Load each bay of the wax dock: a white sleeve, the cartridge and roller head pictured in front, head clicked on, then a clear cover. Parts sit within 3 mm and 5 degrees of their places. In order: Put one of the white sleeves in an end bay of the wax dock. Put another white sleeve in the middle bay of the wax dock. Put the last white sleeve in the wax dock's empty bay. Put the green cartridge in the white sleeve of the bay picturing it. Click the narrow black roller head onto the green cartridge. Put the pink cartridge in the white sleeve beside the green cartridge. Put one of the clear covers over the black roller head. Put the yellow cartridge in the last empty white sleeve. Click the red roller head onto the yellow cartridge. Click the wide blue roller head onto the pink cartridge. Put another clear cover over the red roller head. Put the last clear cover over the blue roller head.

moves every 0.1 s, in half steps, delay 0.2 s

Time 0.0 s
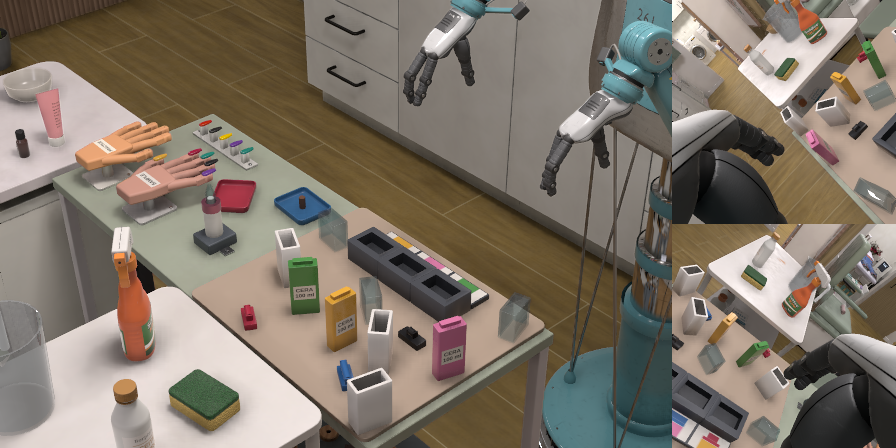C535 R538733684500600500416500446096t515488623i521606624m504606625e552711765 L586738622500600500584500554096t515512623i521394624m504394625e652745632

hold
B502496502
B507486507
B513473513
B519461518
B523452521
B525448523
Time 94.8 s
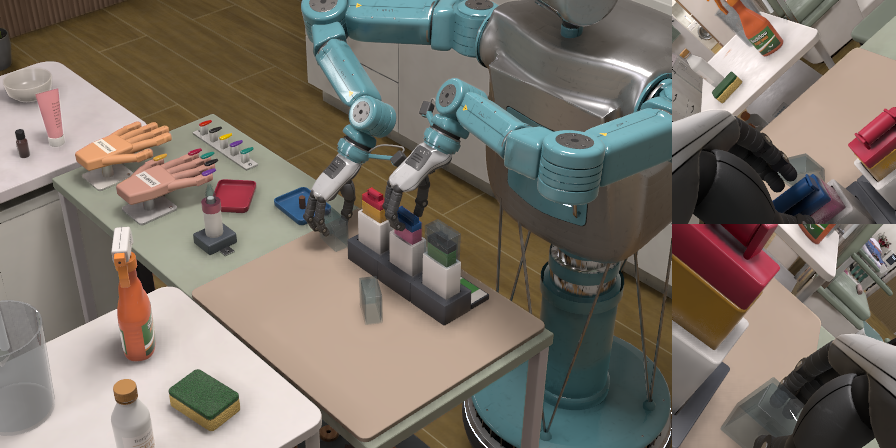C535 R488807687500600500416500445027t515526624i521567625m504567625e486736767 L521779654498600503576499565033t515477625i521429626m504429625e580726606

R502420498504496498500 L491454489502510502500e517474488
R503404494506496497500 L481464474504518502500
R505398492506494497500 L468484457504522502500
R509396489508494497500e505444488 L458506443506526503500
R516396485508494497500e504442478 L448526436508530505500
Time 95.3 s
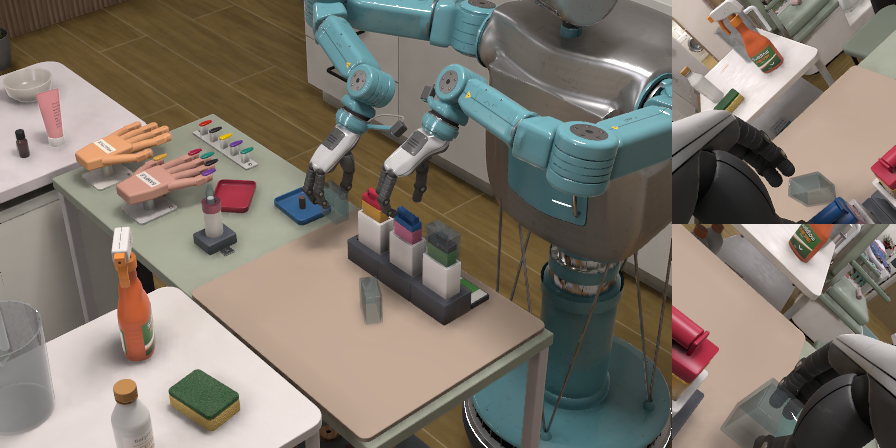C535 R488788687501600503418503443027t515526624i521566625m504567625e487729769 L518769650497600505582500557045t515483625i521423626m504423625e583721604

R525404476506494497500e503448470 L452544437508534505500
R531422469506494497500e502452460 L459566444508534505500
R538444462506496497500 L468578459508532505500
R547472456506496499500 L481586474508530505500
R551492453504496498500 L489578487506526503500
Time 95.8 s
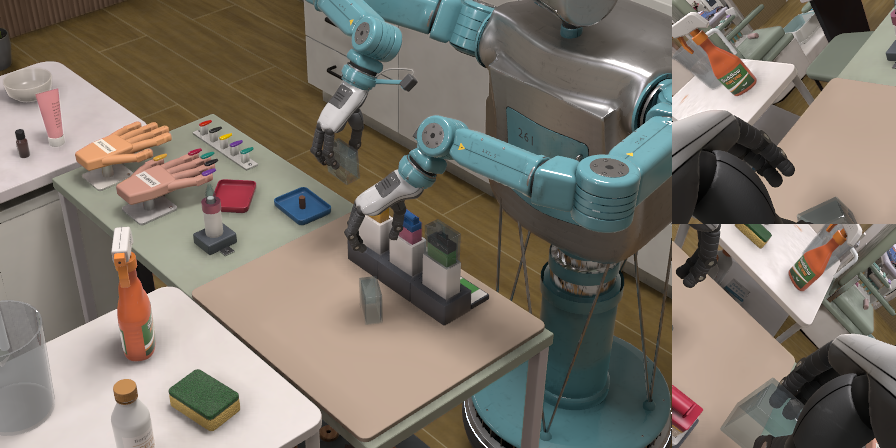C535 R494764681504600509421508439027t515526624i521566625m504567625e488715763 L507780635497599512595499532045t515483625i521423626m504423625e591731595

R553502451504496498500 L497558494504518502500
R544506460502498498500 L500534500
R527514475e504494462 L500516500
R509514491e504496484 L498504500500500500500
R502508498
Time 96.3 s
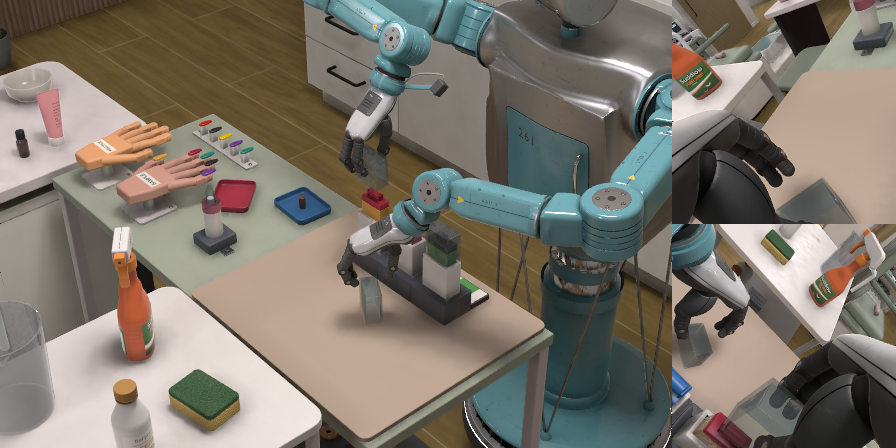C535 R506763670505599513423512437027t515526624i521566625m504567625e488709745 L505795633497599516599500516045t515483625i521423626m504423625e594742593

hold
hold
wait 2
R498504500502500500500
R498510498504500502500
R498512498t502516496
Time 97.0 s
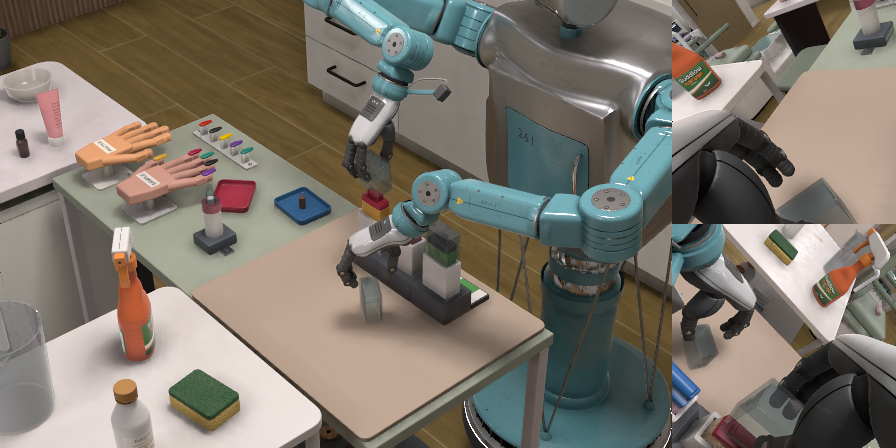C535 R507764669505599512423512437027t515526624i521566625m504567625e488708744 L504795633497599516599500516045t515483625i521423626m504423625e594743593

R500512500
R500512500
R500512500
R502512500
R502512500
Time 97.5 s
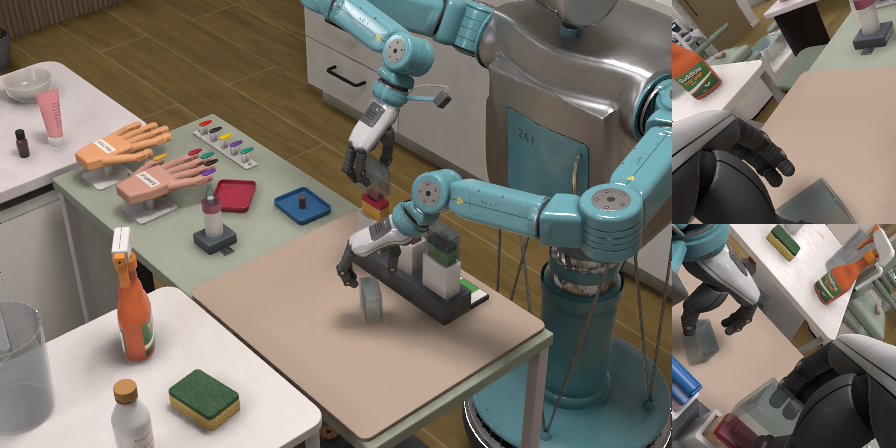C535 R507767669504599514423512438027t516526624i521566625m504567625e488710742 L504795633497599516599500516045t515483625i521423626m504423625e594743593

R500512500
R500510502
R502508504
R501508506496500502500
R501510508487500505500
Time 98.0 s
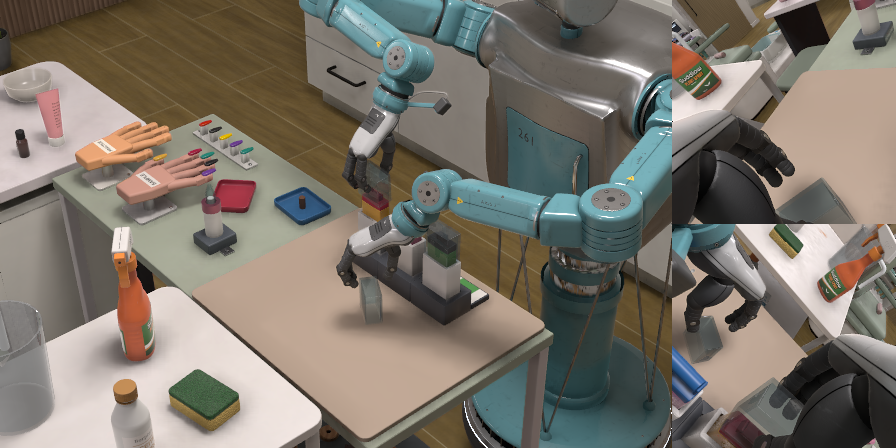C535 R507770669504599514423512437027t516526624i521566625m504567625e488711742 L504795633497599516599500516045t515483625i521423626m504423625e594743593

R503510508481500506500
R503510508483500504500
R502510504487500505500
R502512502
R502510500
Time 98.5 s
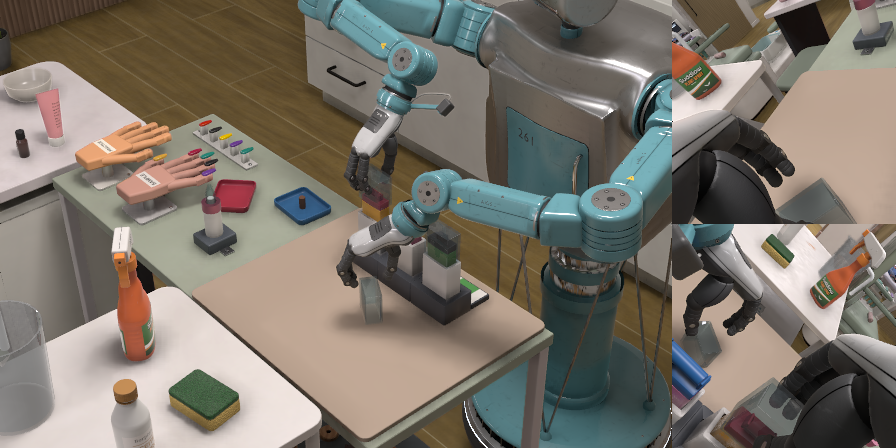C535 R507772671500600504423502437027t516526624i521566625m504567625e487714746 L504795633497599516599500516045t515483625i521423626m504423625e594743593

R500506500
hold
hold
R500512500 L502518500e498502502
R498524500 L502538500502500498500t501495500i500504500m500503500
